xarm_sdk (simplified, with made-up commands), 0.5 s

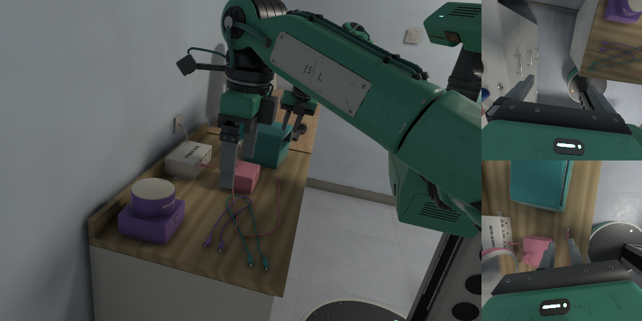R 461 -206 206, 17 -20 -96, -96 -26 -11, 27. L 466 460 349, 0 0 -100, 0 -100 0, 110. Base. Camera 349 959 588, 20 -89 -41, -96 -27 12
right.set_servo_cartesian([460.6, -205.8, 206.4, -173.2, -13.9, -76.5])
right.set_gripper_position(206)
left.set_servo_cartesian([466.1, 460.0, 348.9, 179.9, 0.1, 0.0])
left.set_gripper_position(850)
base.move(0.0, 0.0, 0.0)

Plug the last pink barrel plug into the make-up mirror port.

right.set_servo_cartesian([465.2, -188.5, 84.4, -178.6, -15.1, -87.2])
left.set_servo_cartesian([466.3, 460.2, 348.9, 179.9, 0.2, 0.0])
